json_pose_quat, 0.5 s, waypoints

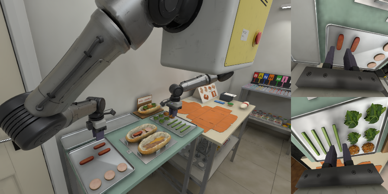R 294 -258 75, 0 0 -100, 100 -3 0, 20. L 382 243 73, 0 0 -100, -100 -1 0, 28. Camera -201 462 514, 69 -63 -35, -66 -75 4
{"right": {"position": [0.294, -0.258, 0.075], "rotation": [0.002, 0.718, 0.696, 0.000], "gripper": 0.020}, "left": {"position": [0.382, 0.243, 0.073], "rotation": [0.001, 0.709, -0.705, -0.002], "gripper": 0.028}}

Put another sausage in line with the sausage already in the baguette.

{"left": {"position": [0.381, 0.243, 0.019], "rotation": [0.000, 0.703, -0.711, 0.001], "gripper": 0.029}}
